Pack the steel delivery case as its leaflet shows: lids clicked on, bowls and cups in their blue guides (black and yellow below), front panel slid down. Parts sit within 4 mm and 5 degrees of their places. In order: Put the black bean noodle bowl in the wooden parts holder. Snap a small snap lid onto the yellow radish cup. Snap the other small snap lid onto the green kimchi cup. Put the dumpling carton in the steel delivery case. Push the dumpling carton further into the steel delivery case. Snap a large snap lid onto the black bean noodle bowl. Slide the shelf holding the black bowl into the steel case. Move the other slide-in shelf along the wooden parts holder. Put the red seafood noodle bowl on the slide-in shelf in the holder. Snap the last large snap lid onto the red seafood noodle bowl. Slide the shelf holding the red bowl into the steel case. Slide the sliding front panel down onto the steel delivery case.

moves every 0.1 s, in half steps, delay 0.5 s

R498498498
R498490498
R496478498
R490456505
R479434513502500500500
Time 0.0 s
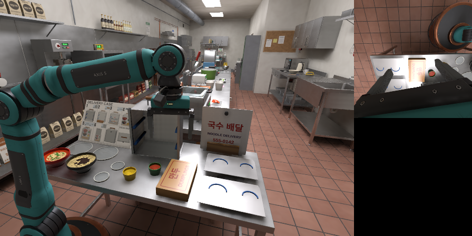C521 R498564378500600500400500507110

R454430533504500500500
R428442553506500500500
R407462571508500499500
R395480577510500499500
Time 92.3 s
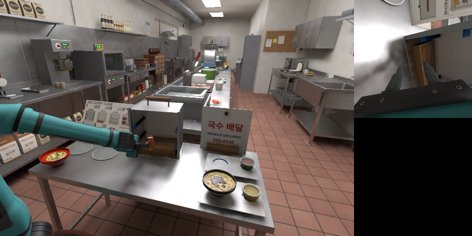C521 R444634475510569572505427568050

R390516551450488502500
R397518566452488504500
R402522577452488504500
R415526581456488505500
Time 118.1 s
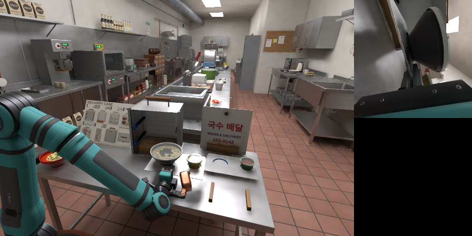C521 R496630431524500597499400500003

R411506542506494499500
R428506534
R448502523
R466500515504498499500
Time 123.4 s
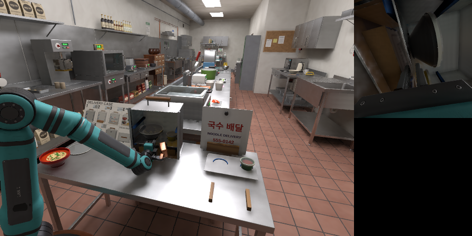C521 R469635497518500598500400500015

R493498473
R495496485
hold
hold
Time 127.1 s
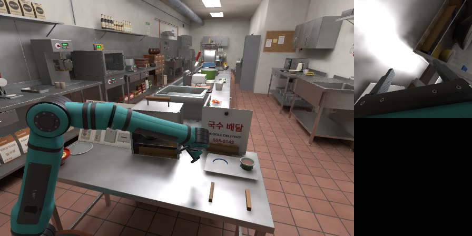C521 R518632463480576563436442550100

R598508508465474478500
R595508507466474479500
R590510506466472479500
R577512505469474480500
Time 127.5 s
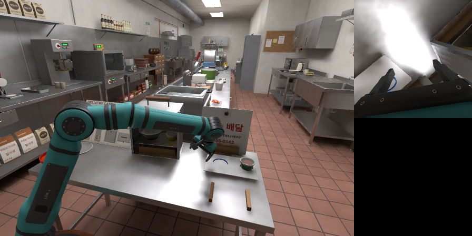C521 R536633464482589542421461548100

R561512504472478480500
R536512501480484485500
R519512500487490492500
R507510496
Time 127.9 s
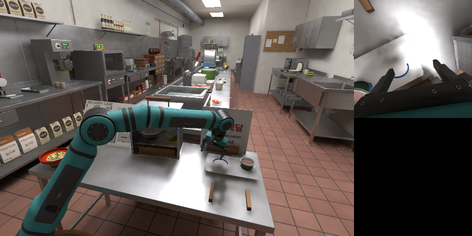C521 R553635465489597521411481541100

R501504498497498497500
hold
hold
hold
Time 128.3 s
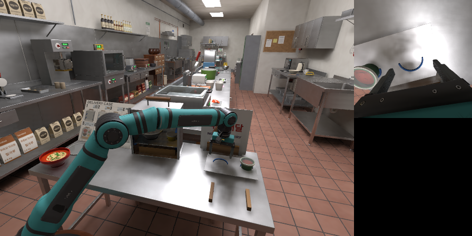C521 R565638466498600503405497530100

hold
R498508499
R498522499
R497534497
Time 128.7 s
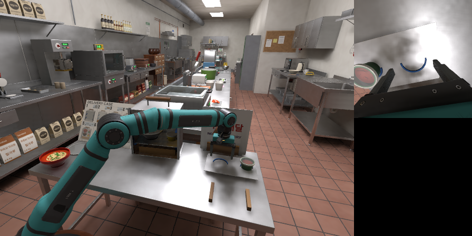C521 R566639466500600500404500528100

R497540497
R498536499
R498532499
R498518499
R498508499
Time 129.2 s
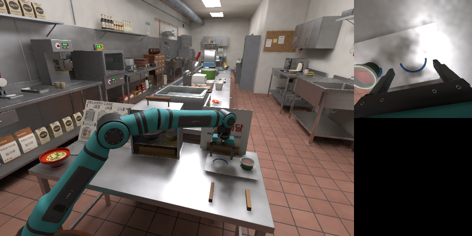C521 R566641466500600500404500528100

hold
hold
R498496499500500500460
R498496499500500500460
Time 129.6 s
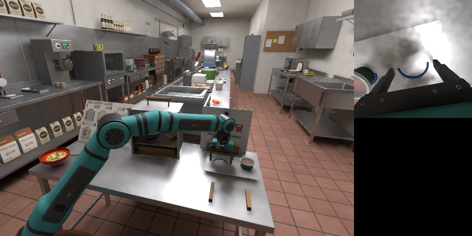C521 R566648466500600500404500528100

R499496498500500500460
R499496498501500502490
R499496498501500502490
R498498499500500500490
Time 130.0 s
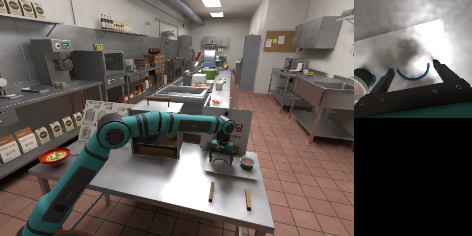C521 R565649466500600500404500528100

R498498499
hold
hold
hold
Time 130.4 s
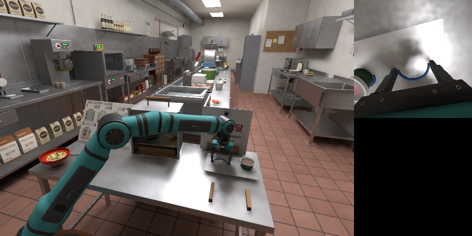C521 R566649466500600500404500528084

hold
R499490496
R498482494
R496472487
R493466475
R487468456
R482474439
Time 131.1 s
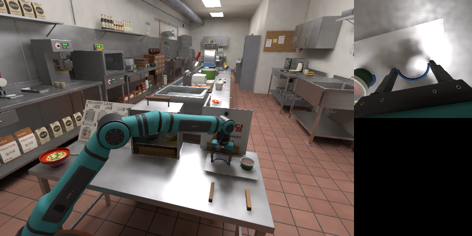C521 R566649466500600500404500528084

R476482418
R472484404
R466486391
R463490388
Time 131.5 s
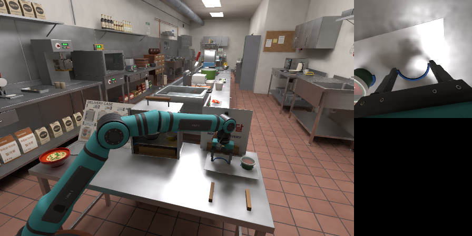C521 R565645462499600500404499528083

R462492384
R464494385
R467496387
R471500394
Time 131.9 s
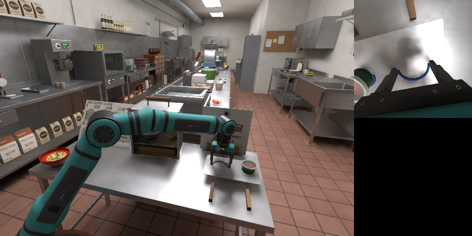C521 R561644450499600500404499528083

R473504408
R478508425
R485514448
R490518467
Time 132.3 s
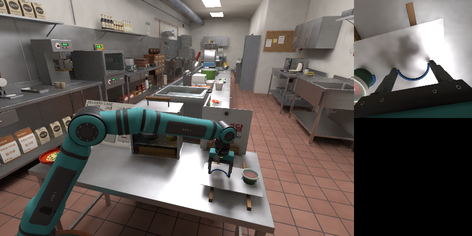C521 R555643430499600500404499528083

R495520483
R498516492
R499508496
hold
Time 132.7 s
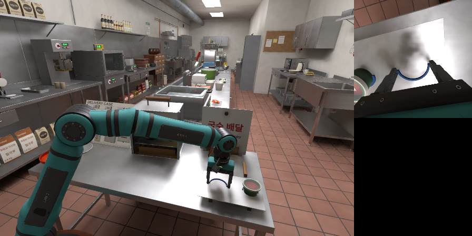C521 R551646414499600500404499528083

hold
hold
R498498499500500500515
hold
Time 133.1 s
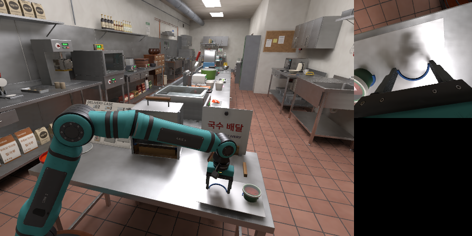C521 R550649413499600500404499528084

hold
hold
hold
hold
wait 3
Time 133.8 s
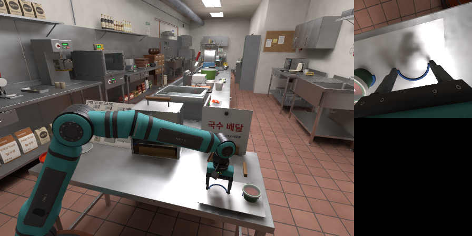C521 R550649412500600500404500528083

hold
R496486499
R490474501
R471466508501498502500
R448464515501498502460
R418470526501498504460
R391476533501498504460
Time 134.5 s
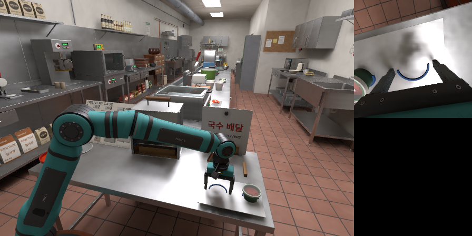C521 R550649412500600500404500528098

R374480538502496506465
R366482540502496506500
R362484542500496508500
R362486543500496508500
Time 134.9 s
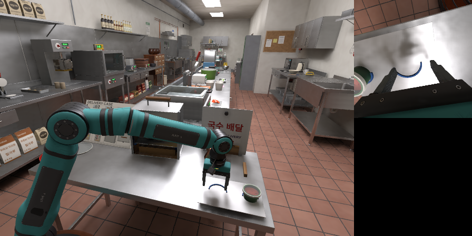C521 R545645414499600500404499527076

R360488543500496508500
R360488543501496510500
R360488542501496510500
R360488543503494512500
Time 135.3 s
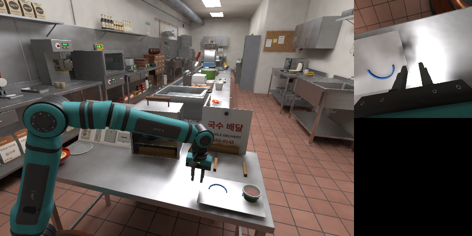C521 R524642421496600500403496525030

R360490543503494512500
R360490544501494512500
R360492544501494514500
R360492543501492514500
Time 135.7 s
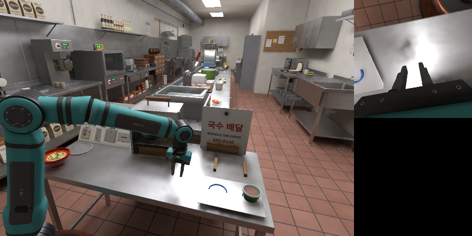C521 R501640429492600500403492523030

R358492543501492516500
R358492543501492516500
R358492544501492518500
R357492543502490520500
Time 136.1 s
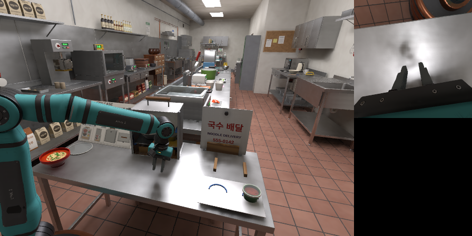C521 R477639436486599500403486519030

R357492543502488522500
R357492544504488524500
R359492543503488524500
R356492543501488526500
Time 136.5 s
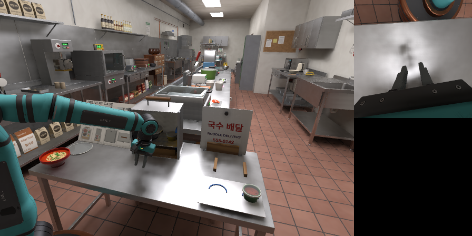C521 R453638444477597499404478515030

R358492544501486528500
R357492544503486530500
R357490543502486530500
R356490544504486528500
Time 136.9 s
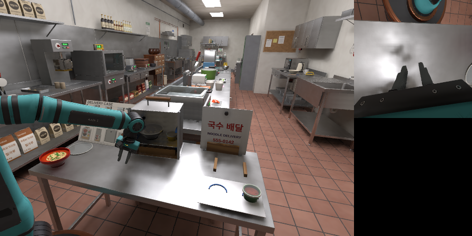C521 R426637452465594498407465507030

R357490543503486528500
R358490544502486528500
R359492542502486526500
R360494542501488524500
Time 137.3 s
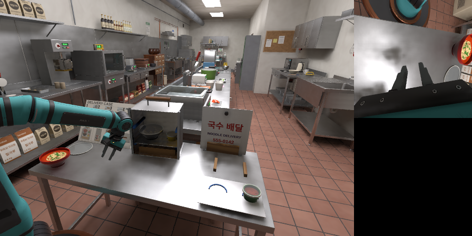C521 R402636460451587495413451499030

R369494537503490522500
R385498531502492520500
R413504520502494514500
R442508510
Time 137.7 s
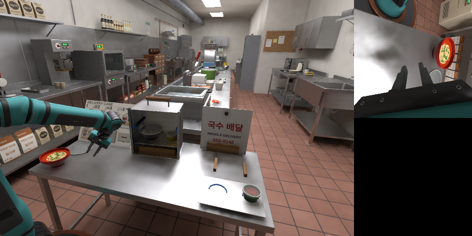C521 R378635467439579490421439492030

R469506503501500506500
hold
hold
hold
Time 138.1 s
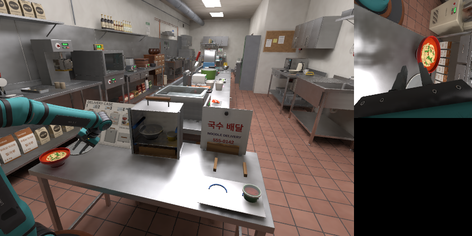C521 R359635472433573487428431487030

R500498500
hold
hold
R502498500
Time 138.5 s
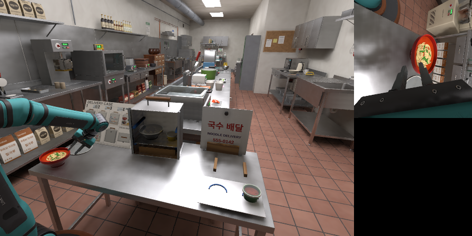C521 R354636473430571487431429487030

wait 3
R492504499
R486510499
R476518497
R470524496
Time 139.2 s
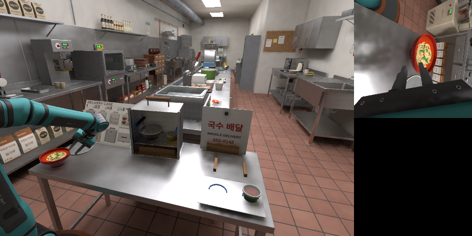C521 R354636474430570487431429487030

R468526496
R472524495
R478520496
R483516495
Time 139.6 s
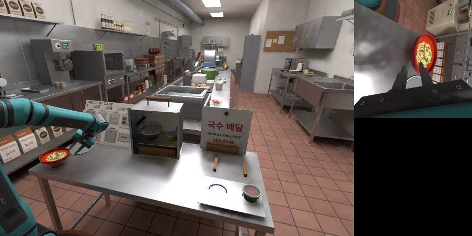C521 R353637474430570487431429487030

R489508496
R494504497500500498500
hold
hold
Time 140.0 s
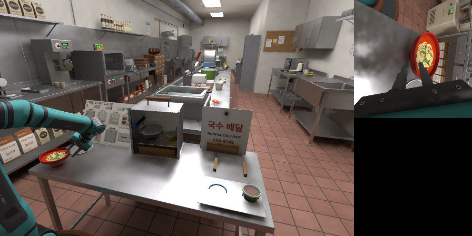C521 R348642473430570487431429487030

hold
R498498500500500500470
hold
hold
